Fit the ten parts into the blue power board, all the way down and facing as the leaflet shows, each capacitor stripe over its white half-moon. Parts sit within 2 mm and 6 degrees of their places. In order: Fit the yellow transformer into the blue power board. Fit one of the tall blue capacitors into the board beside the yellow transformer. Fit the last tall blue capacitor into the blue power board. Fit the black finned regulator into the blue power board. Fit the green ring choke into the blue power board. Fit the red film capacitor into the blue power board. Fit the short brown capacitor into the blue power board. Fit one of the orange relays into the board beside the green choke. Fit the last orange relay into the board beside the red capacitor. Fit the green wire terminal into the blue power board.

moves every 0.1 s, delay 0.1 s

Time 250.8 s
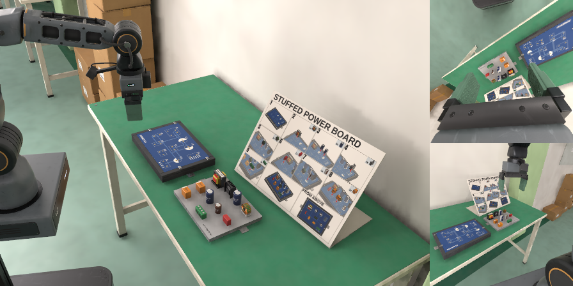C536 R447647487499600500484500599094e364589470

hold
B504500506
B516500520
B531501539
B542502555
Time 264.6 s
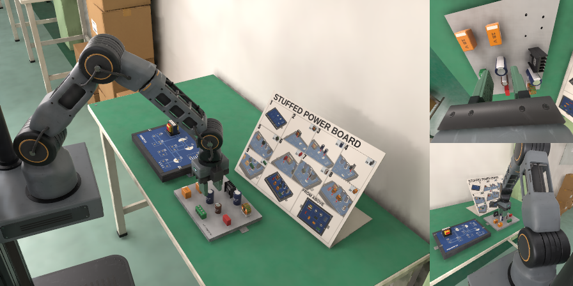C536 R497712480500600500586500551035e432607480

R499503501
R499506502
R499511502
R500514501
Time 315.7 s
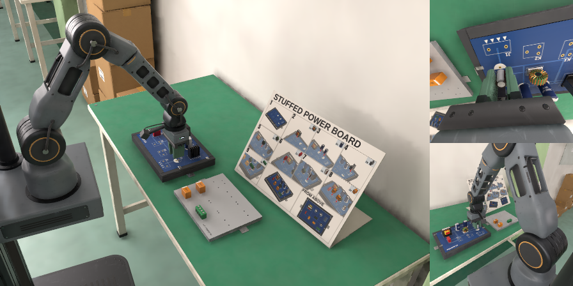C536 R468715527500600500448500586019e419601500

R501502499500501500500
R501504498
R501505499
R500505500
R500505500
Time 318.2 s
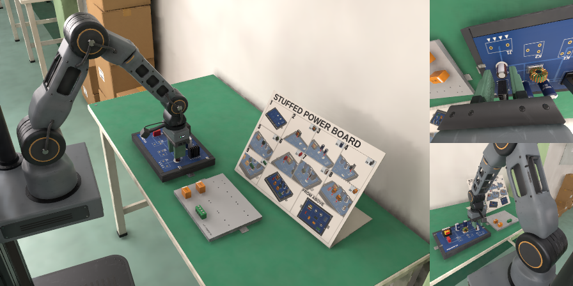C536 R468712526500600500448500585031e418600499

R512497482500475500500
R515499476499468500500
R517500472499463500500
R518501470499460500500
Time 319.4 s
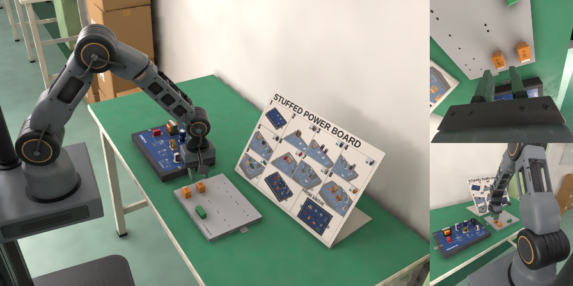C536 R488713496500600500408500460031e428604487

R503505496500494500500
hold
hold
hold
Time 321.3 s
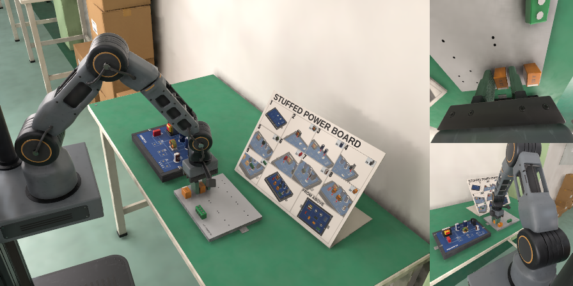C536 R489723494500600500414500449020e434609486

hold
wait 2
R500495500
R500488500500501500500
R499477502500504500500
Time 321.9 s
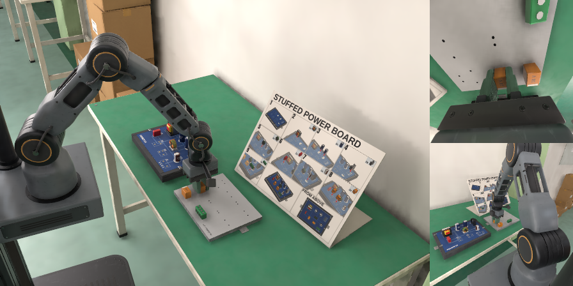C536 R489722494500600500414500449019e433608486

R497469504500508500500
R494467508500515500500
R491472511500523500500
R488482515500531501500
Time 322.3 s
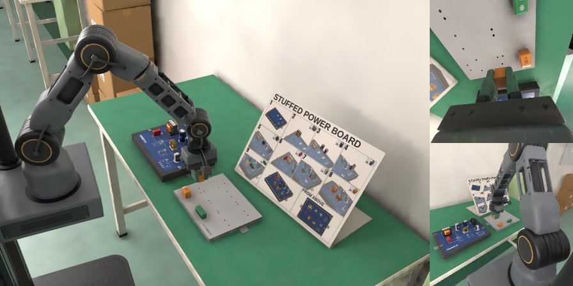C536 R488709496501600500407501464019e424601486

R486491518501536501500
R485497520501539500500
R485500520501540500500
R485500520501540501500
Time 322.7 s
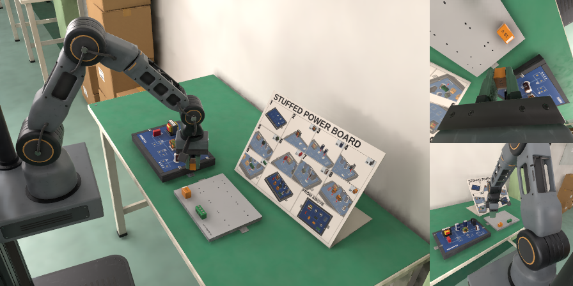C536 R482706503501600500401501516019e420599489

R485500520501541501500
R484500519500541501500
R484500519500541500500
R485500520501541500500
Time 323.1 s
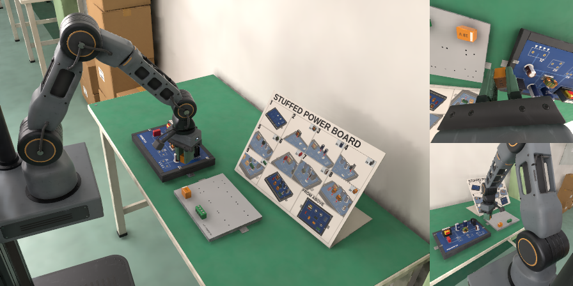C536 R476706510500600500422500562019e417598491

R485500520501540500500
R484500520501541501500
R484500520501541501500
R485500520501541500500
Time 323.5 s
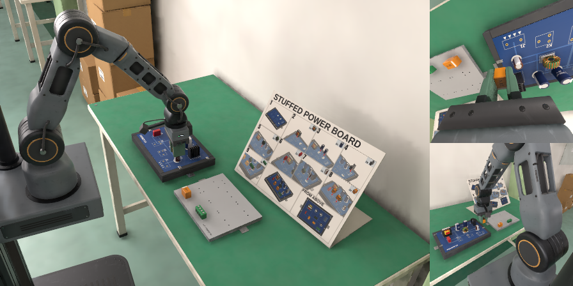C536 R468706520500600500477500597019e413596494

R485500519500541500500
R485500519500540500500
R485501520501541501500
R485505520501540501500
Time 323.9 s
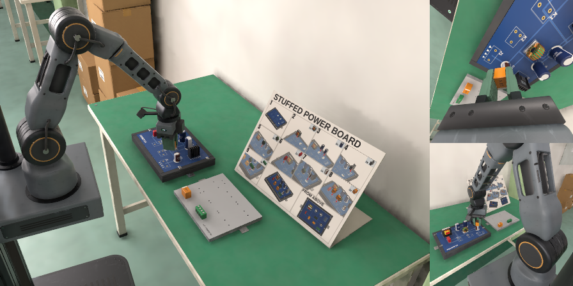C536 R462706527500600499528500596019e411596496

R485509519501539500500
R487515516501534500500
R490518513501528500500
R493516509500519500500
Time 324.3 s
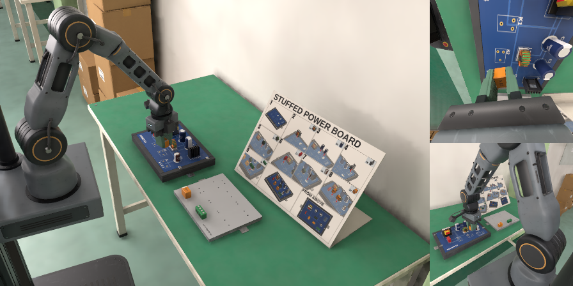C536 R456710534500600500574500567019e410597500

R495511506500512500500
R498506503500506500500
R500503501
hold
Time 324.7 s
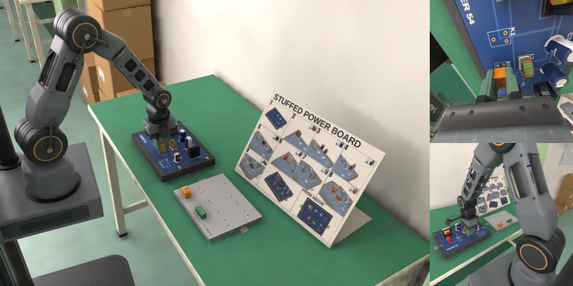C536 R454715537500600500586500550019e412599504

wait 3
R500500500
R500502499
R501504498
R501505498
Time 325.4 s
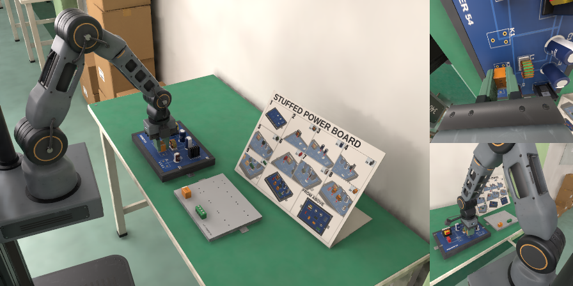C536 R454715537500600500586500551019e413599504

R500504499
R500504500
R500504500
R500504500
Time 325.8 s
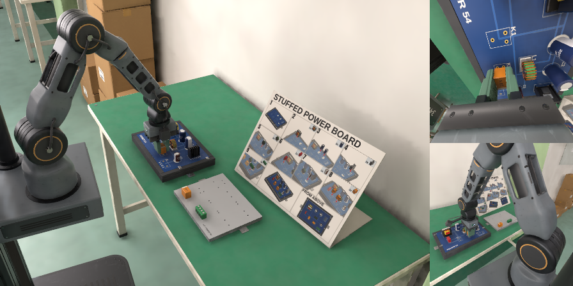C536 R454718537500600500586500551019e414600505

R500504500
R500504500
hold
hold
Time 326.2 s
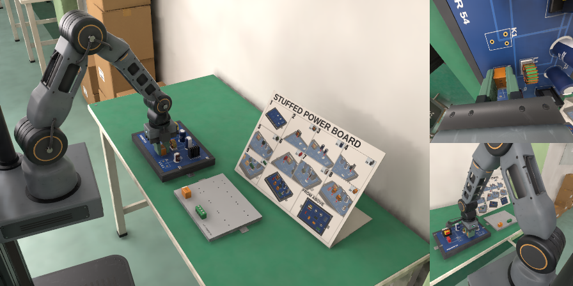C536 R454719537500600500586500551019e415600506

R500502500500500500514
R500502500500500500512
hold
hold
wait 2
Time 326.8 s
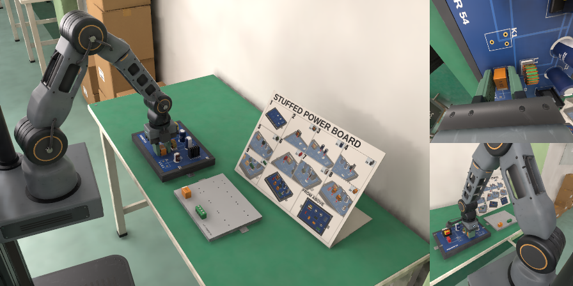C536 R454719537500600500586500551031e415601506

hold
hold
R501494499
R502487496
R505479488
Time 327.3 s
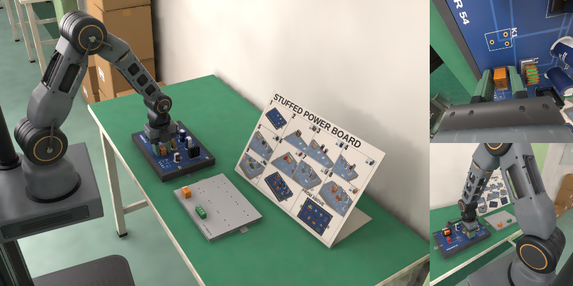C536 R454719537500600500586500551031e414600505

R510474478
R516477465
R521484455
R525493448
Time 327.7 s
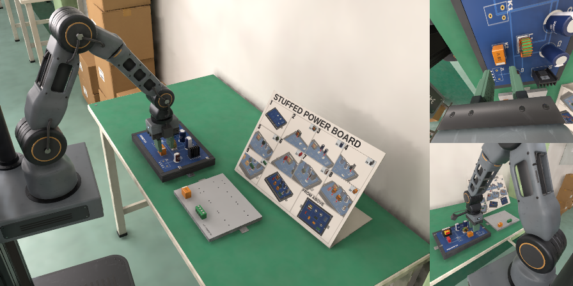C536 R458709528500600500586500551031e410596498

R526499443
R527505442
R526510444
R523516451
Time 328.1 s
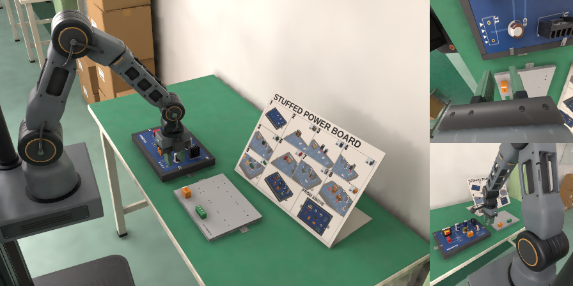C536 R469708506500600501586500551031e414596489

R519519460
R513517472
R508512483
R504506492
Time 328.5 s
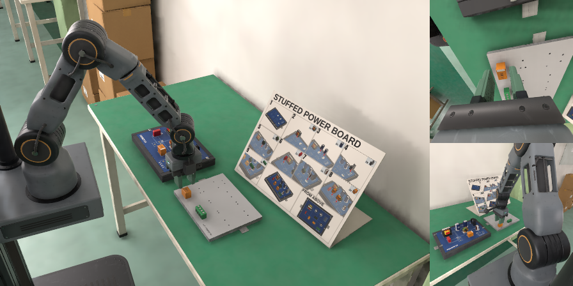C536 R478715488500600501586500551031e424601483

hold
hold
hold
R500503501
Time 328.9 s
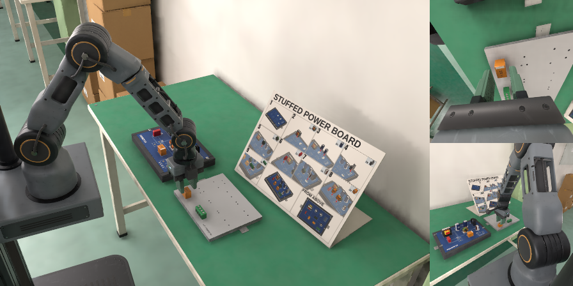C536 R479716487500600500586500551031e424601483

R499507502500499500500
R499512502
R500514501
R500513500
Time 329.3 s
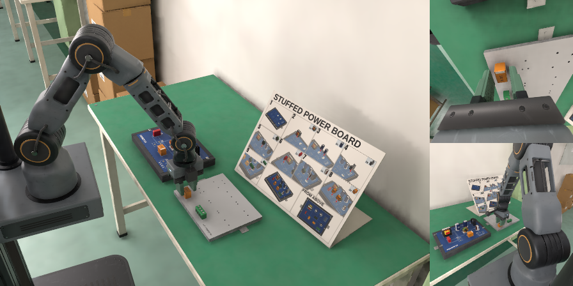C536 R478720488500600500586500551031e426602483

R500509500
R500505500
hold
hold
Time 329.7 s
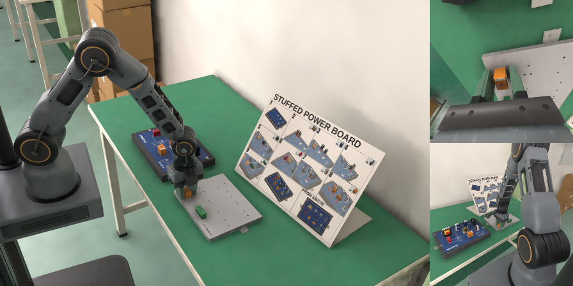C536 R478723488500600500586500551031e429604483

R500500500500500500469
hold
hold
hold
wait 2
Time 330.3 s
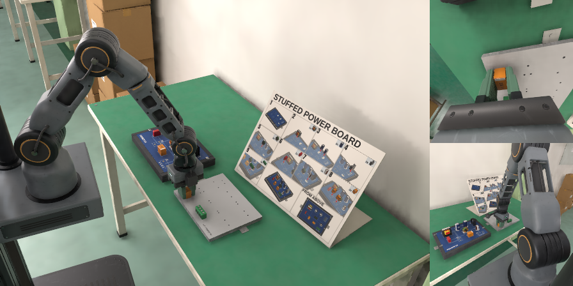C536 R479723488500600500586500551020e429604483

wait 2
R499494500
R499487500
R497477505500497500500
R495469512500492500500
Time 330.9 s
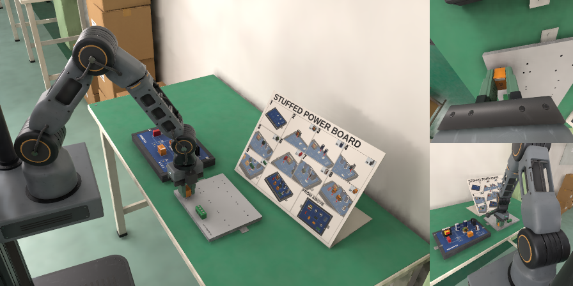C536 R478721488500600500586500551019e427603483

R490467523500484500500
R484471533500476500500
R479482545500468500500
R475491554500462500500
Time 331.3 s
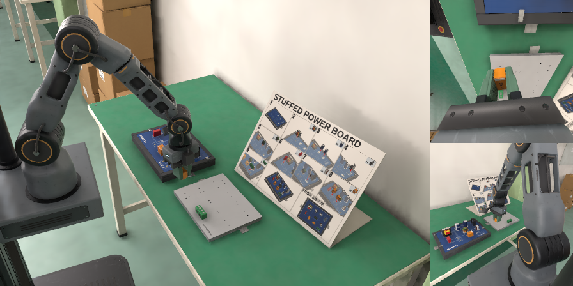C536 R474708496500600500573500569019e416596486

R473498559500459501500
R473500560500458501500
R472501559500458500500
R472502559500459500500
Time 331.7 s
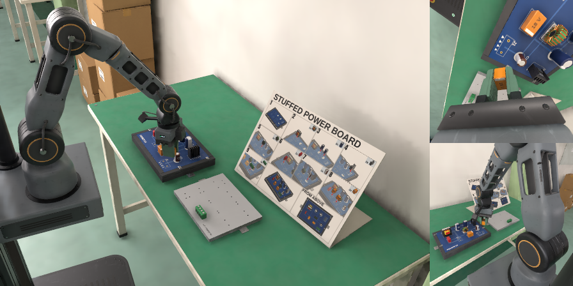C536 R463706519500600500524500597019e410595493

R473505557500461500500
R477510551501464501500
R482516541501471501500
R486520530501479501500
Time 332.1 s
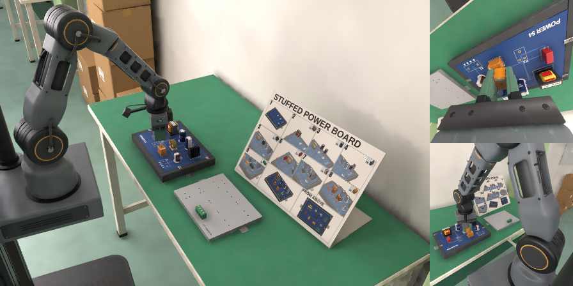C536 R451708544500600500463500593019e408597505

R492517518500488500500
R497511508500494500500
R500506502
R501504500
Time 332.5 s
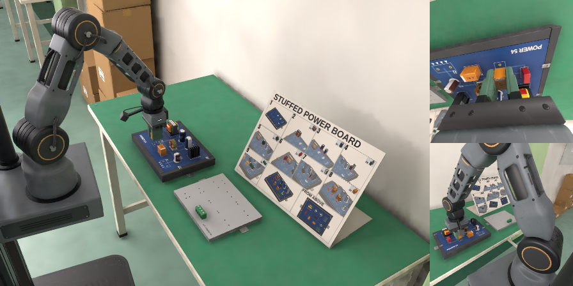C536 R447714551500600499449500586019e410600510

R500502500
R500501500
hold
hold
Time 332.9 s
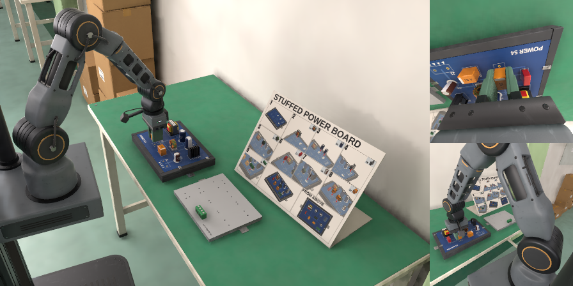C536 R447715551500600500449500586019e410600510

R501502499
R502505499
R502506499
R501505499
R500504500
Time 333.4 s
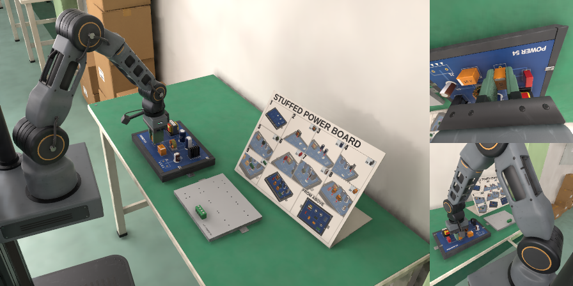C536 R448717550500600500449500586019e411601511

R500504500
R500504500
R500505500
hold
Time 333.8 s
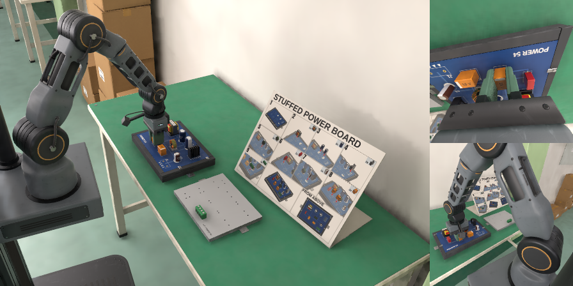C536 R448719550500600500449500586019e412602512

hold
R500501500500500500514
R500501500501500500512
hold
R500501500500500500500
